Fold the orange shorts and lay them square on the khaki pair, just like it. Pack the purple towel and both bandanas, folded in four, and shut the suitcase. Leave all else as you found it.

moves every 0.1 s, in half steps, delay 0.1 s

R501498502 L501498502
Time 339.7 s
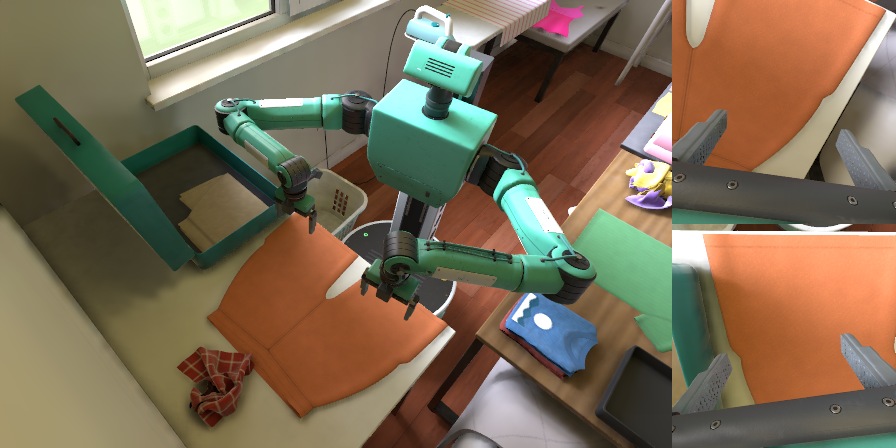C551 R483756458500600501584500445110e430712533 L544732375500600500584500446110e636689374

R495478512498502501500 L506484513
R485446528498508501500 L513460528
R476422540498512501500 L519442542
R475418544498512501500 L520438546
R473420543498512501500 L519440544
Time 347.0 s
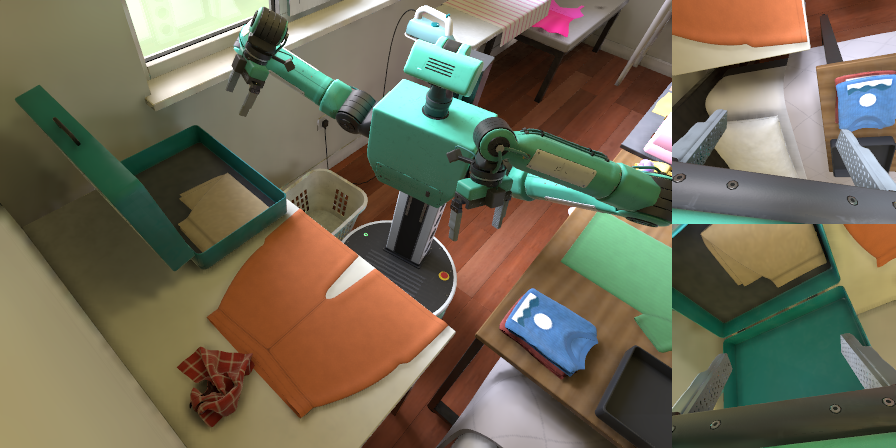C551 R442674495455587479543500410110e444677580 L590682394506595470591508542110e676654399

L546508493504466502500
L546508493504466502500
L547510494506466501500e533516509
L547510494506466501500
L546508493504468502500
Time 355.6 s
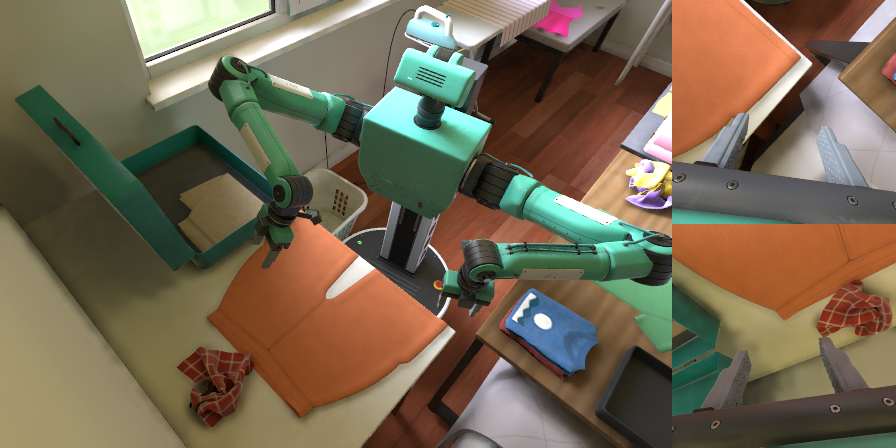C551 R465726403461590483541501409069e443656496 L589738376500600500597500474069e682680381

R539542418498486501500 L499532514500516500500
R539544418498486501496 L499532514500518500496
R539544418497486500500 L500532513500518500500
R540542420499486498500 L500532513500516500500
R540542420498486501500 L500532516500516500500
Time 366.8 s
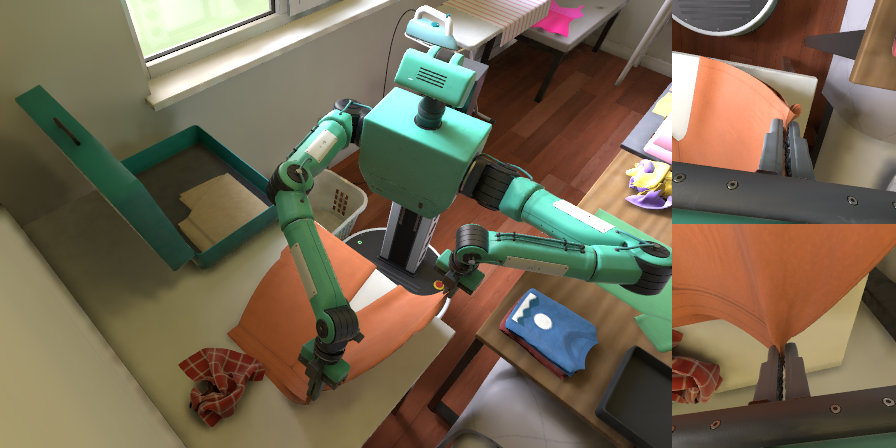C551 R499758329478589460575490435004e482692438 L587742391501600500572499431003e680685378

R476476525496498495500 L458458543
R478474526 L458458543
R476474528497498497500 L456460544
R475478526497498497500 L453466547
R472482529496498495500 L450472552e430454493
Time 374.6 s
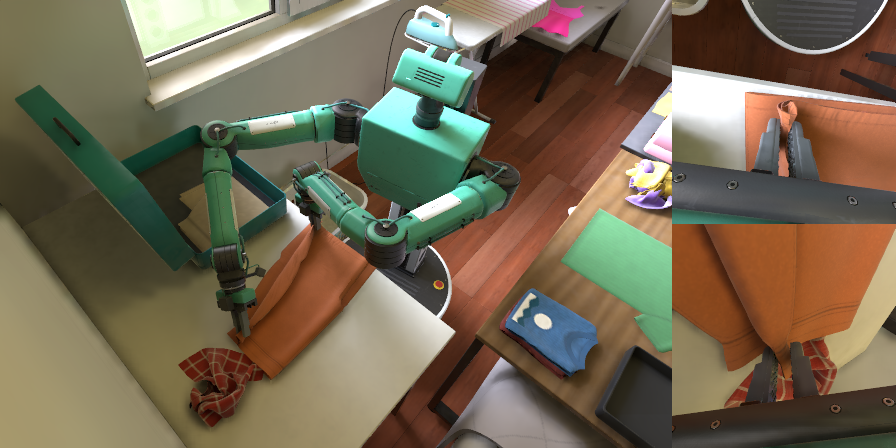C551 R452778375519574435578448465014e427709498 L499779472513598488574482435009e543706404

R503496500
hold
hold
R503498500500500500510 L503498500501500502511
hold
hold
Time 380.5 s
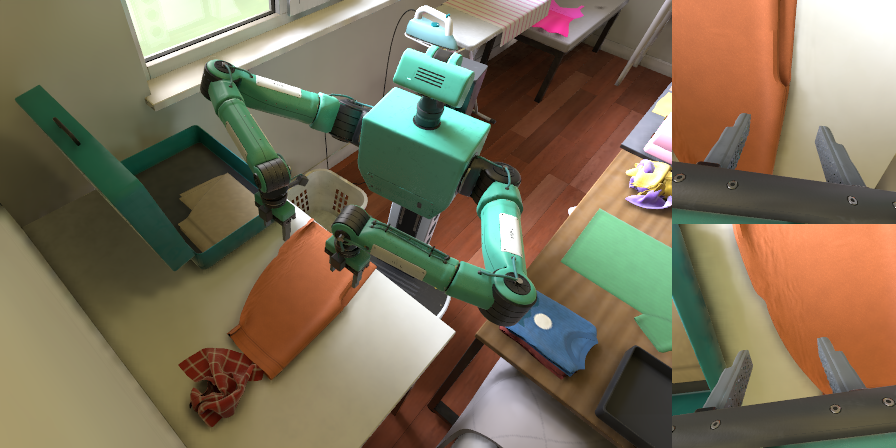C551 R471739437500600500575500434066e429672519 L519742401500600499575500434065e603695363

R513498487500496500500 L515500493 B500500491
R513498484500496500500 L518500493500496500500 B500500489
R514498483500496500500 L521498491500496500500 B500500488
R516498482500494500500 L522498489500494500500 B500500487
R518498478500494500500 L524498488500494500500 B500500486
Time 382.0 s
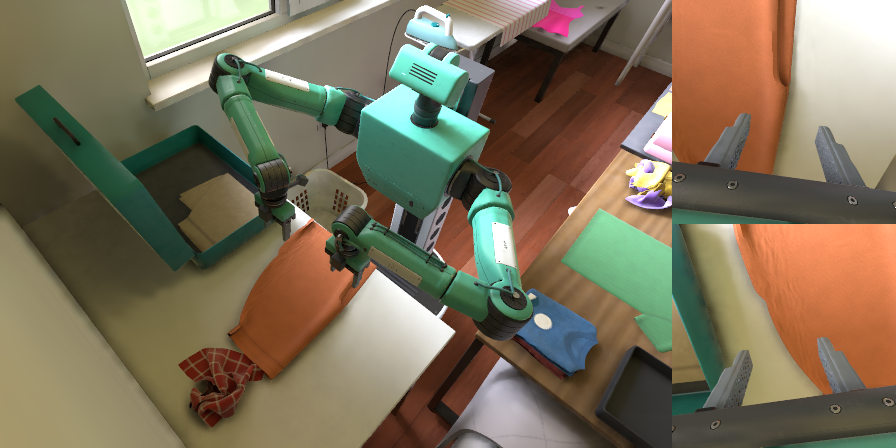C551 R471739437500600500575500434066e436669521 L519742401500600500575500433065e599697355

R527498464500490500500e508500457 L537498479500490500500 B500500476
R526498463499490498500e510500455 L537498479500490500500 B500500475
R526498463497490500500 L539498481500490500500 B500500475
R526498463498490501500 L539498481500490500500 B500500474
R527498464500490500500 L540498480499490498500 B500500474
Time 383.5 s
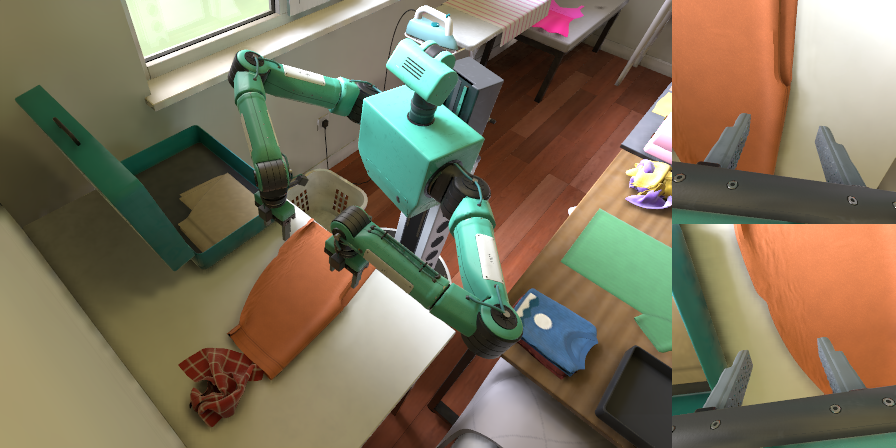C551 R471739437500600501574500433066e449669526 L519742401500600500574500433065e593700347

R521498472499492498500 L531498484498492501500 B500500479
R521498472497492500500 L530498486500492500500 B500500480
R521498472498492501500 L530498486500492500500 B500500481
R518498475500492500500 L528498487500492500500 B500500482
R518498478500494500500 L525498487500494500500 B500500483
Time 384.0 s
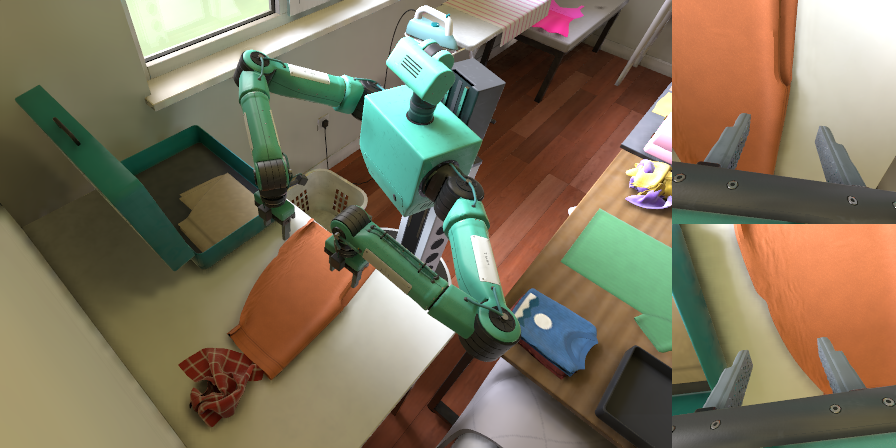C551 R471739437500600500575500433066e453669528 L519742401499600499574500433065e592700345

R516498479500494500500 L522498489499494498500 B500500484
R515500480500494500500 L521498491499494498500 B500500485
R514500483 L521498491500494500500 B500500487
R511498485498496501500 L519498492 B500500488
R513498487498496501500 L518498493500496500500 B500500490
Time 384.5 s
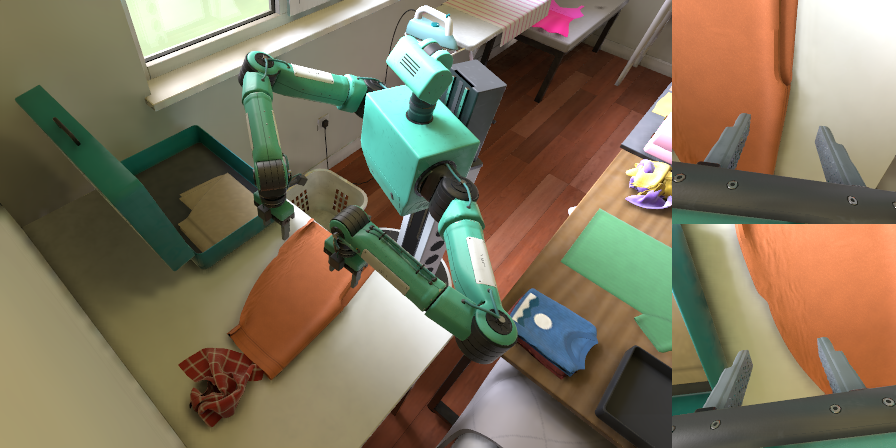C551 R471739437500600500574500433066e456670528 L519742401500600499575500433065e590701344

R510498490500496500500 L513498494 B500500491
R508498491 L510498497500498500500 B500500493
R506498492500498500500 L509498498500498500500 B500500494
R505498496 L507498499 B500500495
R504498499498498501500 L506498501
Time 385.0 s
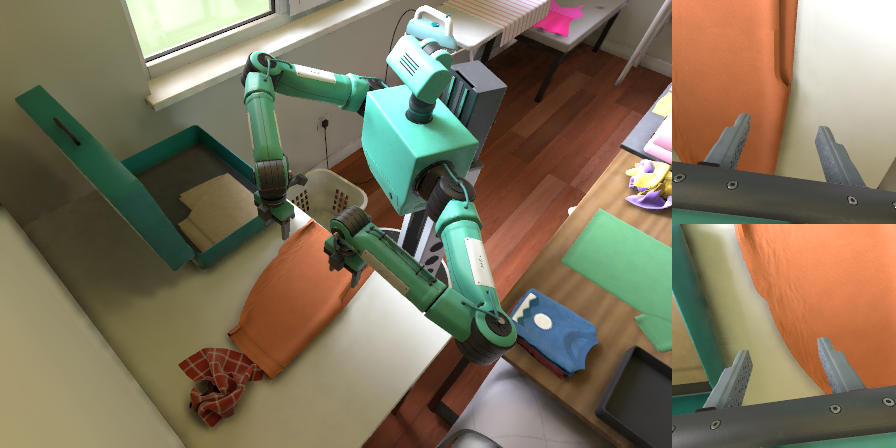C551 R471739437500600500574500433066e457671529 L519742401500600500574500433065e590702344

hold
hold
L501498502
hold
hold
R503508503500516500500 L500508503500516500500
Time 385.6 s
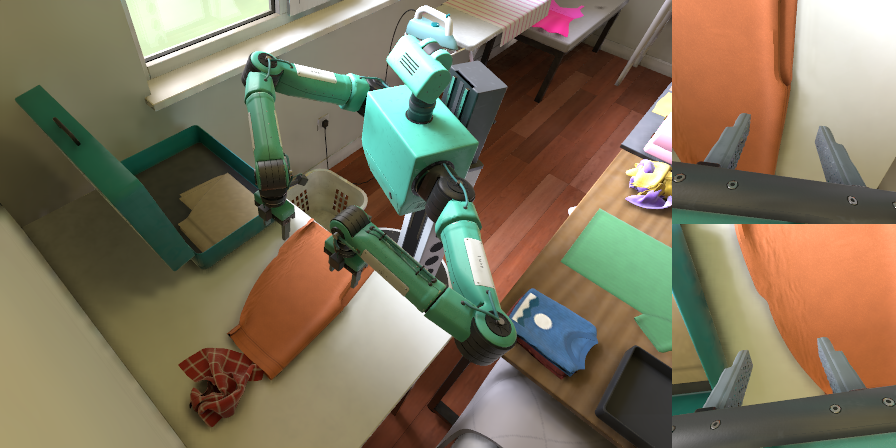C551 R471739438500600500574500433066e458671529 L519742401500600500574500433065e590702344

R504520502500532500500 L497516503500532500500
R506526501500538500500 L495522504500538500500
R504524502500538500500 L495522504500538500500
R504524502500540500500 L497522505500538500500
R504524502500540500500 L495520504500540500500
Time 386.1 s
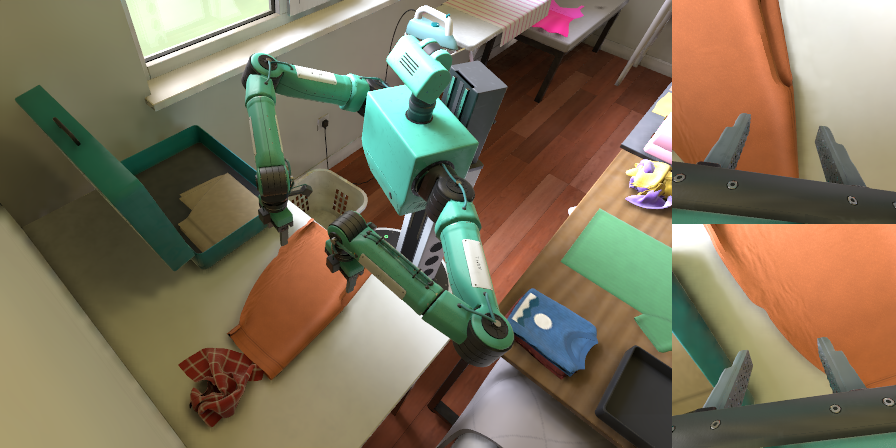C551 R471744437500600500556500417066e458671528 L518747401500600500555500417065e589704344

R504524502500538500500e504500492 L495520504500540500500
R504524502497538500500e504498492 L495520504500538500500
R504524502498538501500 L497522505500538500500
R504524502500538500497 L495522504500538500500
R504524502500540500497 L495522504498538501500
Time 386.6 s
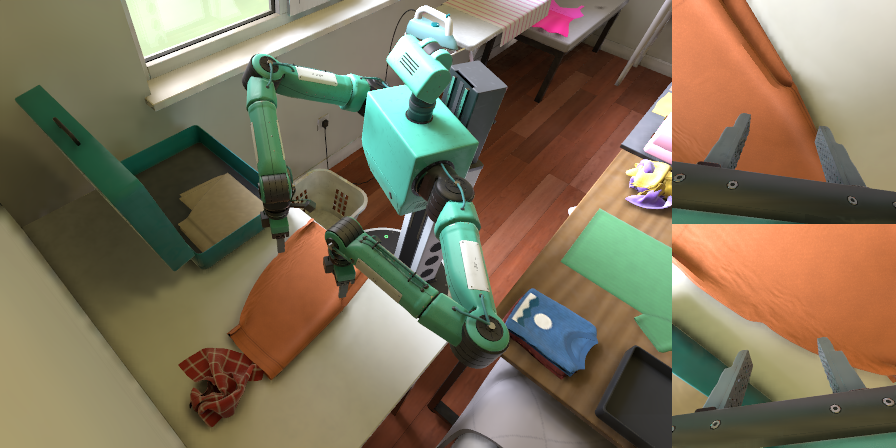C551 R472751437500600500523500403066e459671526 L516753402500600500522500403065e588706344

R503524500499540498500 L495522504500538500500
R504522502500538500500 L495520504500538500500
R504524502500538500500 L495520504500538500497e496504501
R506524501500538500500 L495522504500538500500e494502499
R504524502500538500500 L495520504500540500500
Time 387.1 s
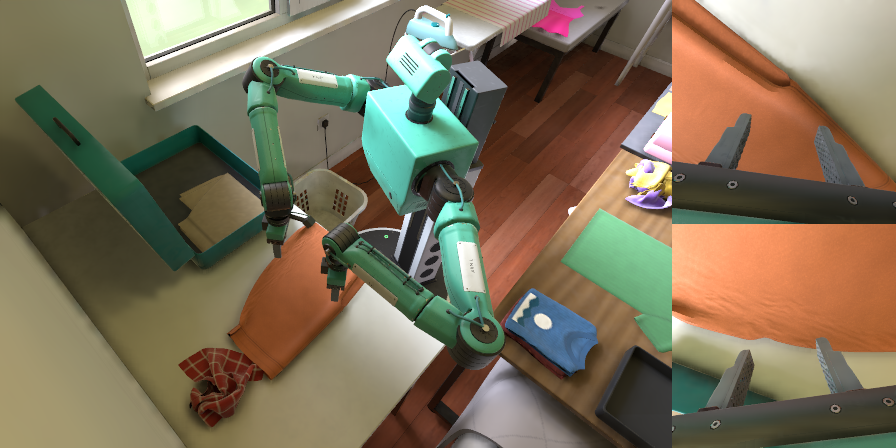C551 R473759437500600500484500401063e459672524 L515760402500600500484500401062e587708344

R504524502498538501500 L495520504500540500500
R504524502498538501500e505500488 L495520504498538501500
R504524502499540498500e506500485 L497522503498538501500
R506522501499540498500e504504486 L498522504500538500500
R503524500500538500500e504506486 L495522504500538500500
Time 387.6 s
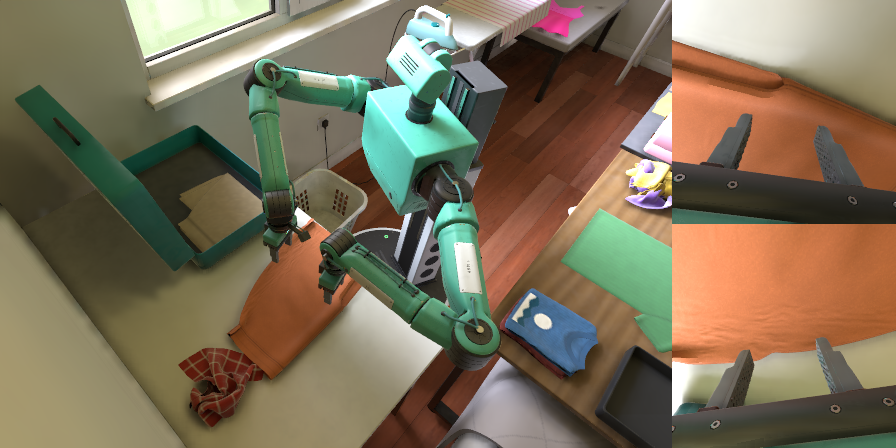C551 R474765437500600500454500411063e460672521 L514765403500600500453500412062e585710344

R504522502500534500500 L495518504500536500500
R501512502500522500500 L497510503500522500500
hold
R501498502
hold
L501498502
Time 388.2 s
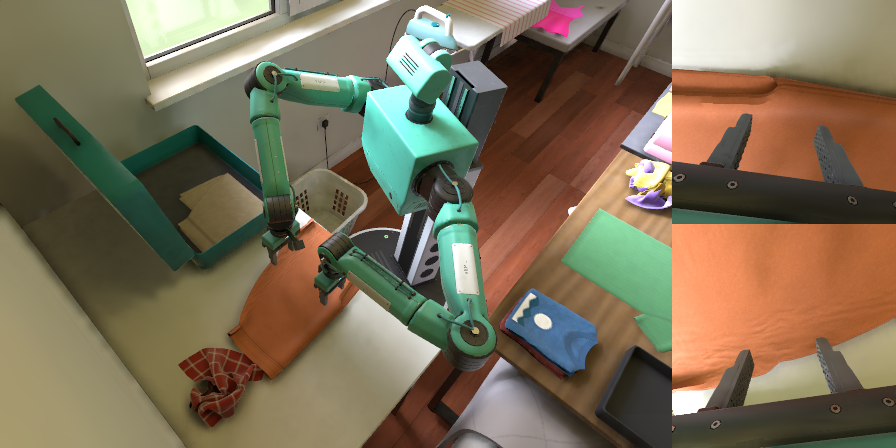C551 R474769436500600500434500425063e461673519 L513769403500600500434500425062e584711344

hold
R501498504 L500498503
R499498506 L501498504
R499498506 L501498504
hold
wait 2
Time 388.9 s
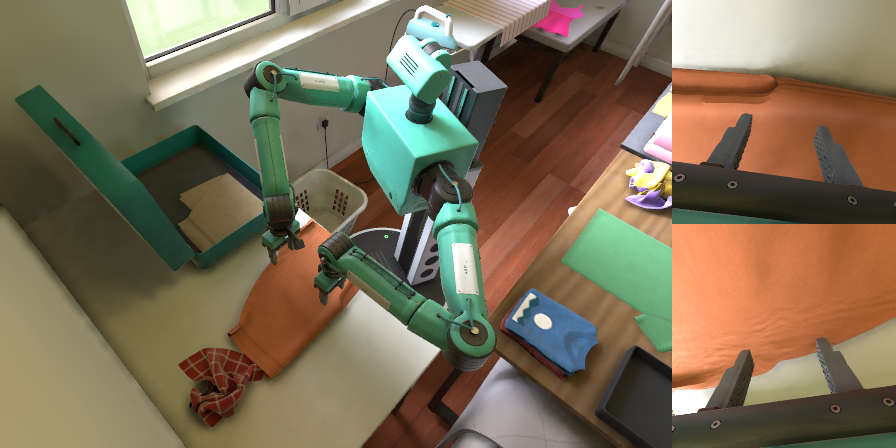C551 R474769437500600500434500425063e461673519 L512769403500600500434500425062e584711344

R503520500500502500500 L500520503
R503542497 L498542504500502500500
R503554497 L495552504
R503548497498500501500 L495548504
R503536500 L499536506498500501500
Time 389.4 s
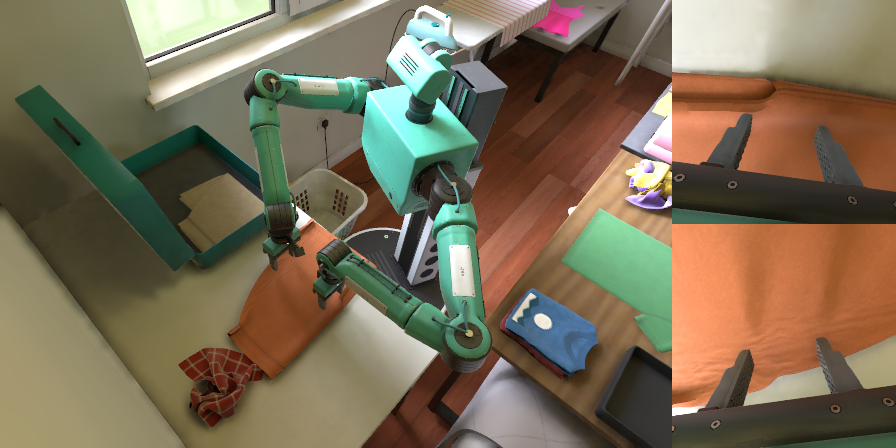C551 R474777436500600501433501425063e461677517 L512777403500600500433501425062e583714344

R503524503 L501524504
R501516502 L500516503
R501514502 L501514502
R501508502 L501508502
hold
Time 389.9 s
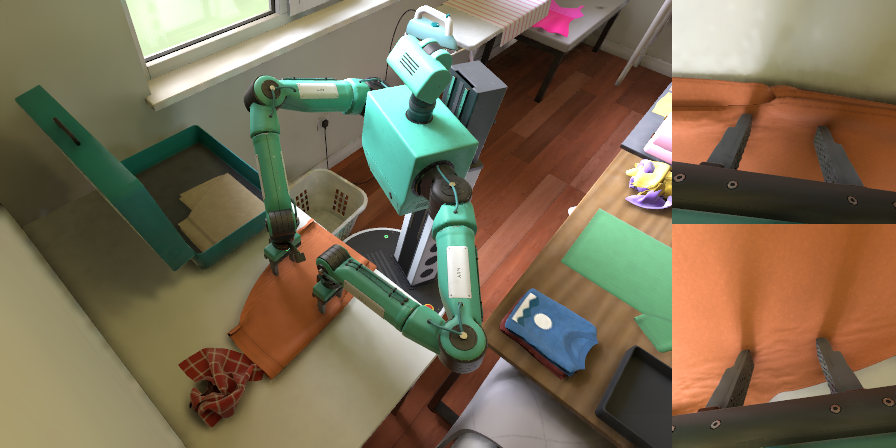C551 R475783436500600500434500425063e460681515 L512783404500600500433500425062e582717345

R501506502
hold
R501504502499500498490 L501506502500500500490
R501506502499500498490 L501506502500500500490
hold
hold
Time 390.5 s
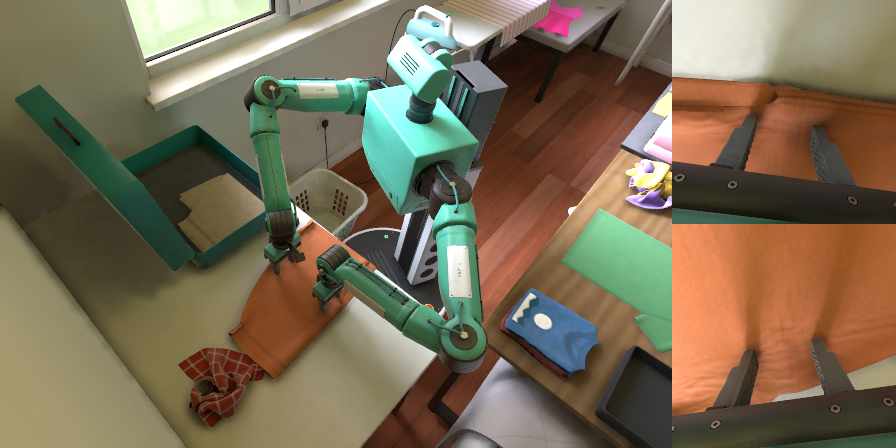C551 R475784436500600500433500425054e460681515 L512784404500600500433500426053e582717345

R500506503500500500490 L500504500500500500490
R500504503500500500490 L500504500500500500490
R501504502500500500492 L501506502499500498493
hold
hold
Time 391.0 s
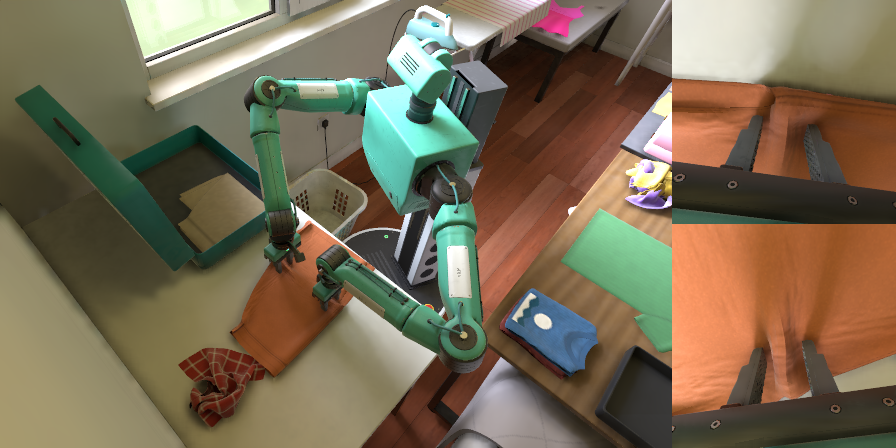C551 R475784436500600500433500425036e460681515 L511784404500600500433500426037e582717345

hold
R500506503500500500492 L502504499500500500490
L502504499500500500490
R500504503500500500490 L501506502500500500493
R500506503500500500490
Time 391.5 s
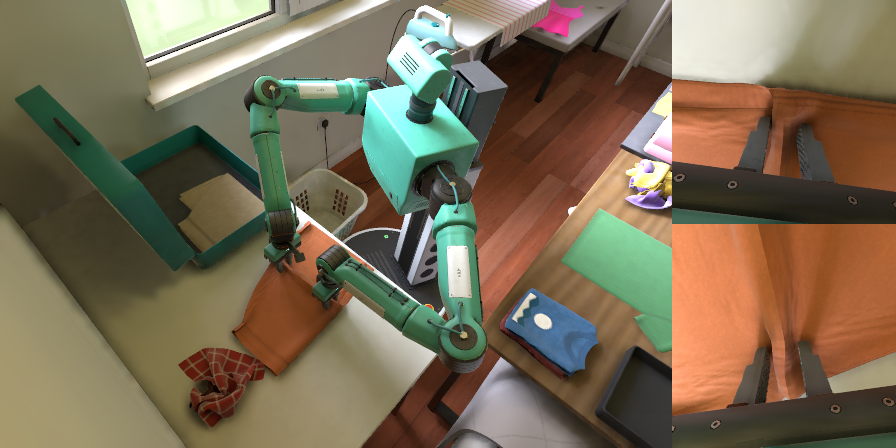C551 R475784436500600500433500425021e460681515 L511783404500600500433500426021e582717345

R500506503498500501493 L501504502500500500490
L503506500500500500490
R500506503500500500493 L503506500500500500493
L501504502499500498493
R500506503501500502494 L501506502499500498494
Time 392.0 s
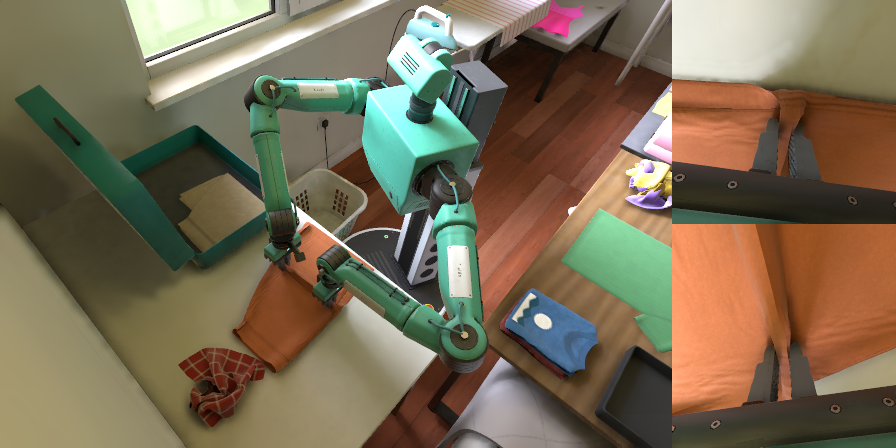C551 R475784436500600499433500425011e460681515 L512784404499600500433500426011e582717345

R500506503501500502494 L501506502500500500494
L503504500500500500495
hold
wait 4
R500502503 L501502502e499494498
R500494503e500490497 L501494502e497484500
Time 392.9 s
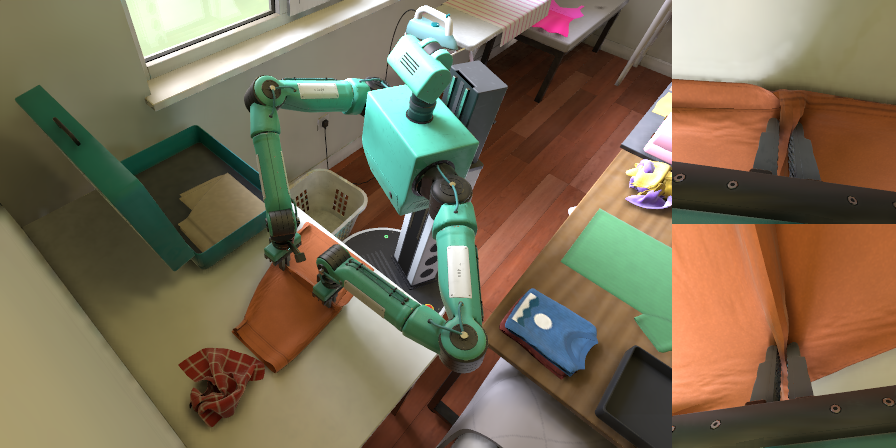C551 R475783436500600500434500425008e460681515 L511783404499600500433499426010e582717345

R500480503e500476497 L500478500e497472500
R500462503e500464497 L501462502e497462500
R501448504e500456500 L503448503e500454500
R503440503e500452503 L503440503e500450500
R501444502e498454501 L501446502e500452500
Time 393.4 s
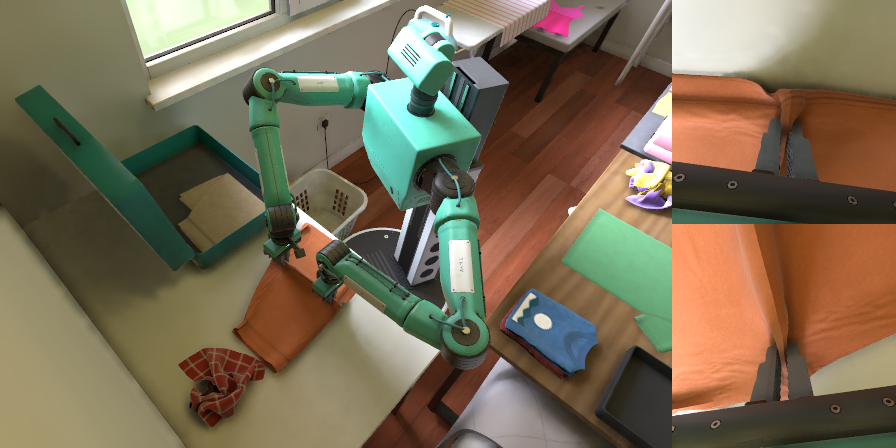C551 R475777436500600500434500425008e460673514 L511777404500600500433500426007e582709345

R500450503e500458500 L501452502e500456500
R500458503e499462498 L501458502e498460501
R501456502e499460498 L501454502e498458501
R501454502e500460497 L503454503e498454501
R501456502e499460498 L503454503e498456501
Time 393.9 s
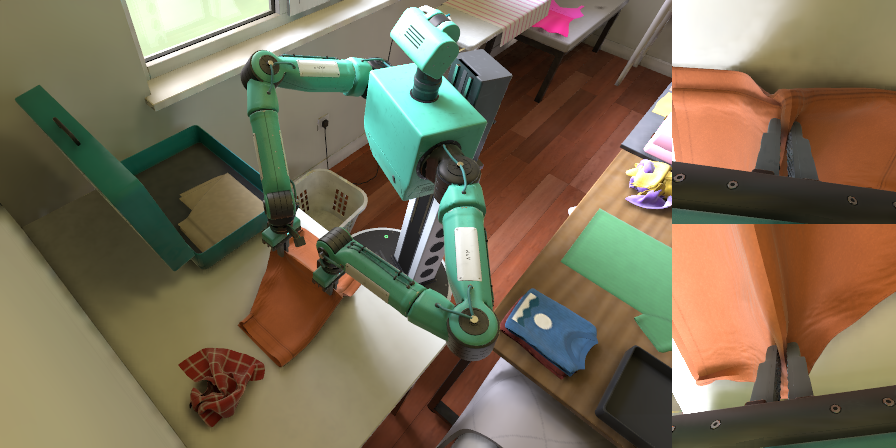C551 R475765436500600500433500425008e460661515 L511765403500600500433500426007e582697345

R501454504e499460498 L501454502e500456500
R500450503e500456500 L501452502e500454500
R500454503e500460500 L501454502e498456501
R501460502e499464498 L503458503e498460501
R503466503e499466496 L501464502e497460500
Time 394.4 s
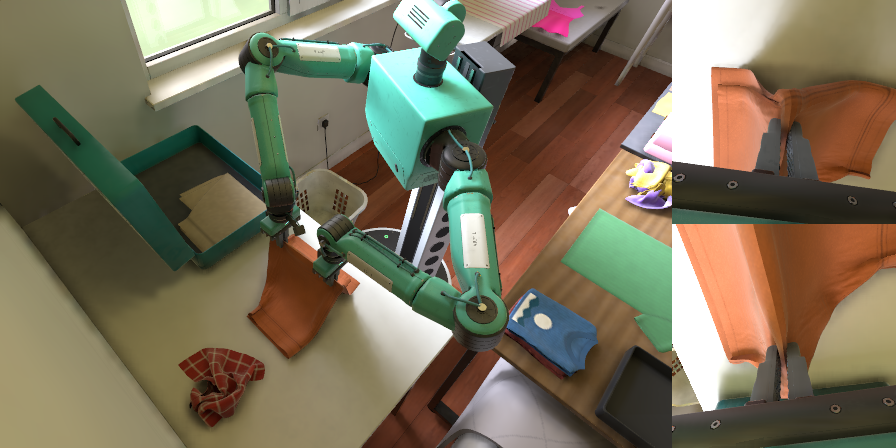C551 R475752436500600500433500425008e461649515 L511752404500600500433500426007e582685344

R503474503e499474496 L501476502e497468500
Re499492496 L501488502
R500496503
hold
hold
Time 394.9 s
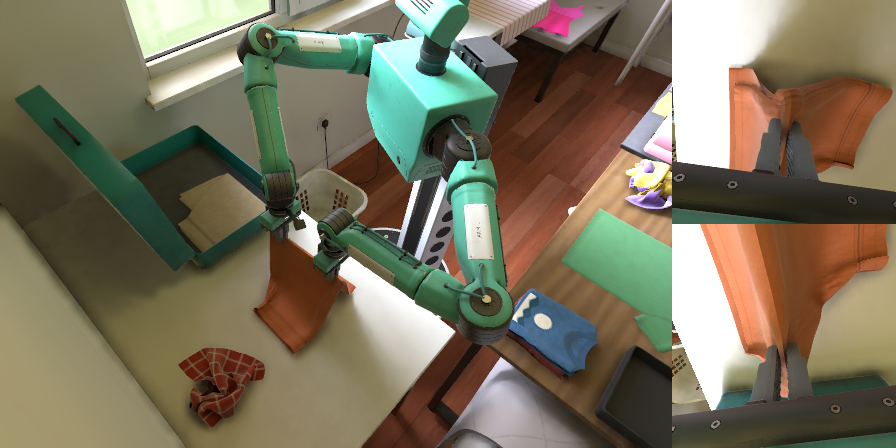C551 R475747436500600500434500425008e460644514 L512747403500600500433500426007e582679345

hold
hold
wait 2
R499468506 L501468504
R498438507 L498438507
R496424508 L498424507
